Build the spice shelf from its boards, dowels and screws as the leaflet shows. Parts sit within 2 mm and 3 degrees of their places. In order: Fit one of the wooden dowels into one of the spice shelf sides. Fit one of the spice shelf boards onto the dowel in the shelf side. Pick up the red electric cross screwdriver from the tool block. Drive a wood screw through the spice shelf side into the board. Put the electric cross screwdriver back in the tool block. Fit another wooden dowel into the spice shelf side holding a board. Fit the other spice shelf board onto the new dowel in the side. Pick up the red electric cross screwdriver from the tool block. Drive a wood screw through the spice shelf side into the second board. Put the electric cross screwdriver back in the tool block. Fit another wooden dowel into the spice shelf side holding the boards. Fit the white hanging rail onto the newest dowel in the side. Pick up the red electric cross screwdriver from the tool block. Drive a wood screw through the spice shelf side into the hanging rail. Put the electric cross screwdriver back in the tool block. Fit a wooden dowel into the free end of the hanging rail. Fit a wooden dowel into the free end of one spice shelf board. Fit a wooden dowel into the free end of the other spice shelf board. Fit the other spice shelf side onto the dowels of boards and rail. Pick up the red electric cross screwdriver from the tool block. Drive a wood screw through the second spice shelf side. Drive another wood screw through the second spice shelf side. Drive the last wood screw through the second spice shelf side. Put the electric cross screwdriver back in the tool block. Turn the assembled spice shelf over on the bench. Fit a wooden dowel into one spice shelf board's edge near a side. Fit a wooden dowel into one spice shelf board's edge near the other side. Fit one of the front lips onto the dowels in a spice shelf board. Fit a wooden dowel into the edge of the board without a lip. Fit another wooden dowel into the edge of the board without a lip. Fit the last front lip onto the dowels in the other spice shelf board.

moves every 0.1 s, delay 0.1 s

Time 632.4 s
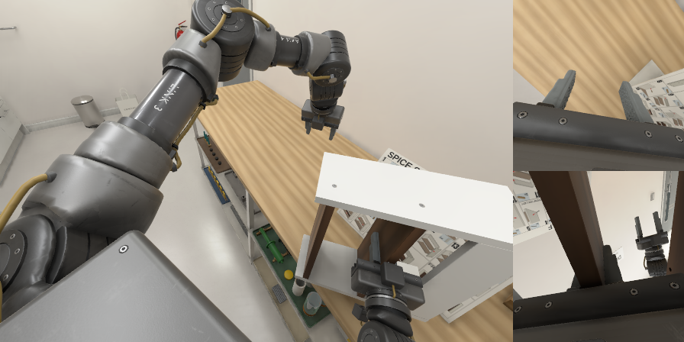C542 R568610315533500594406501533015e579643213 L550600404519591538589500454066e482521355 E538542

B501500504
B501500503
B501500503
hold
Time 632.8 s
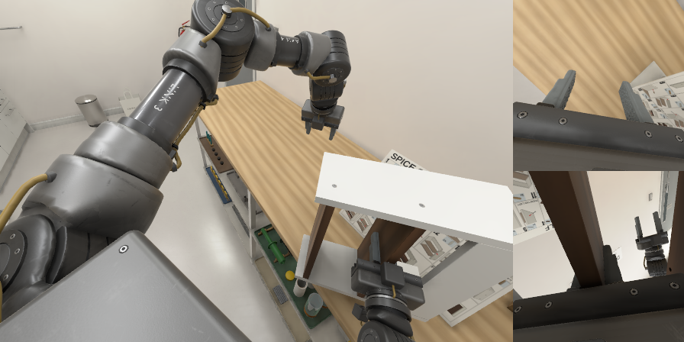C542 R568610315533500594406501533015e579643213 L550600404519591538589500454066e482521355 E538542

B501500501
hold
B500500501
B500500502
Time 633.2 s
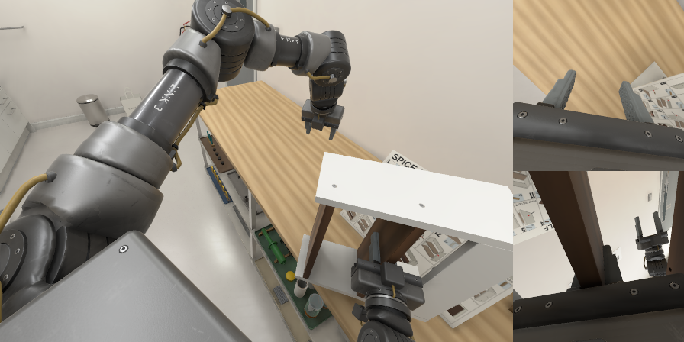C542 R568610315533500594406500533015e579643213 L550600404519591538589500454066e481521355 E538542

B501500504
B502500506
B503500509
B503500512
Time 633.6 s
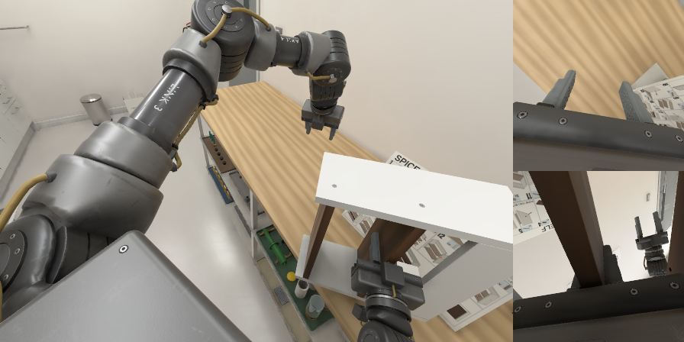C542 R568610316533500594406500533015e580643213 L550599404519591538589500454066e481521355 E538542

B504500514
B504500516
B504500516
B504500516
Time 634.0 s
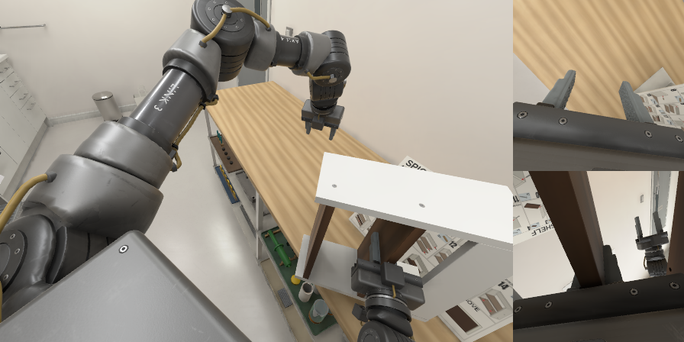C542 R568610315533500594406501533015e580643213 L550600404519591538589500454066e481521355 E538542

B505500517
B505500516
B504500515
B504500514
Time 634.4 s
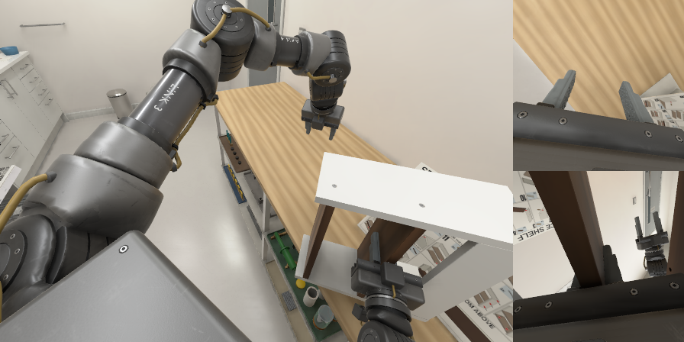C542 R568610315533500594406500533015e579643212 L550600404519591538589500454066e482521355 E538542

B504500512
B503500509
B502500507
hold
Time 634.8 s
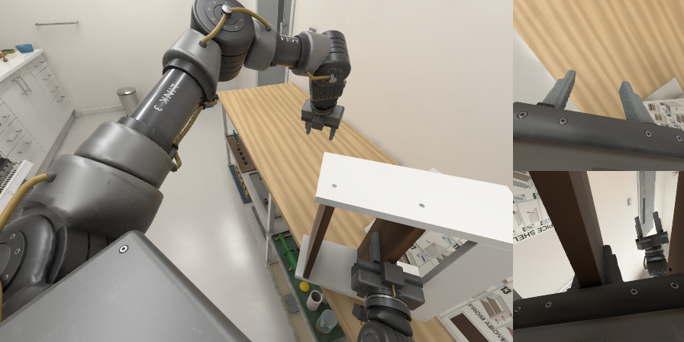C542 R568610315533500594406501533015e579643213 L550600404519591538589500454066e481521355 E538542

hold
B500500500
B500500501
B500500502
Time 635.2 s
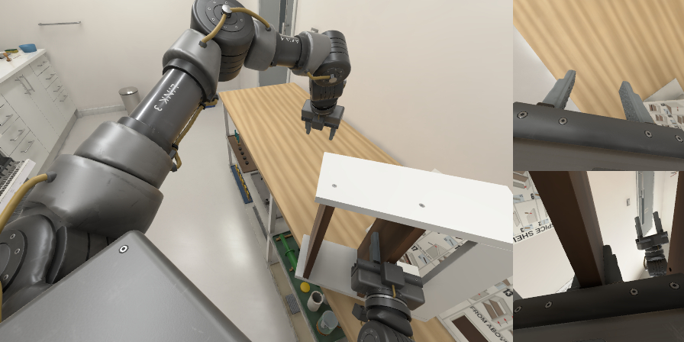C542 R568610316533500594406500533015e579643213 L550599404519591538589500454066e481521355 E538542

B501500503
B501500503
B501500504
B501500505
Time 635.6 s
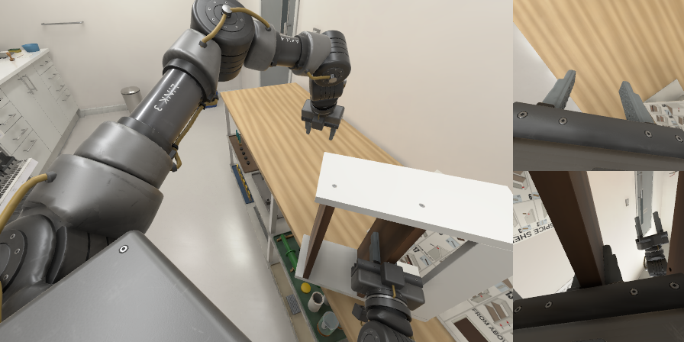C542 R568610315533500594406501533015e579643213 L550600404519591538589500454066e481521355 E538542

B502500506
B502500506
B502500506
B502500507
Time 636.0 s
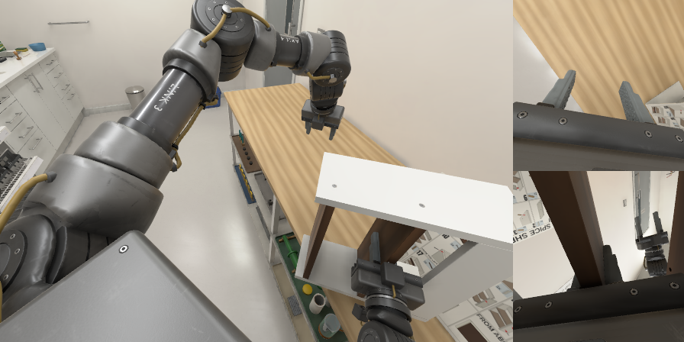C542 R568610315533500594406501533015e579643213 L550600404519591538589500454066e482521355 E538542

B502500508
B502500508
B502500508
B502500508
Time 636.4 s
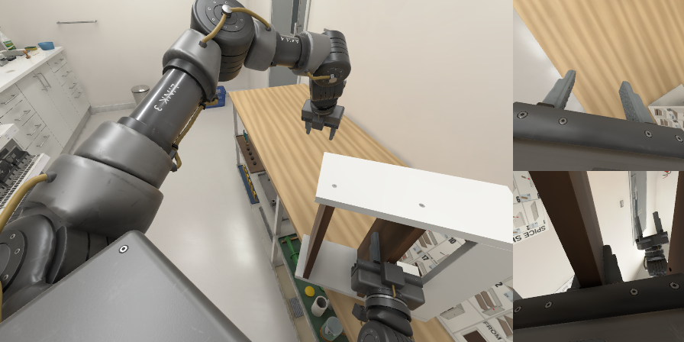C542 R568610316533500594406501533015e579643213 L550600404519591538589500454066e482521355 E538542

B502500508
B503500509
B503500509
B502500509
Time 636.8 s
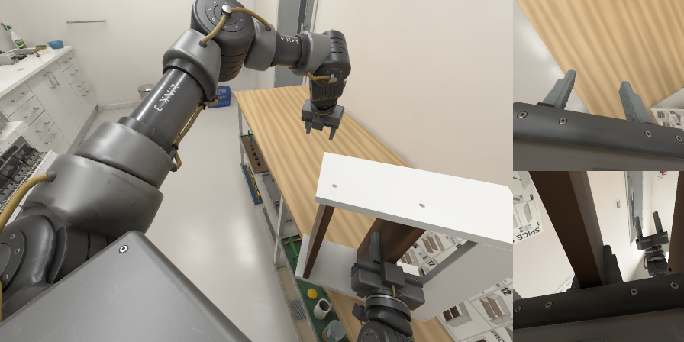C542 R568610316533500594406500533015e579643213 L550599404519591538589500454066e482521355 E538542

B502500509
B503500509
B503500508
B502500508
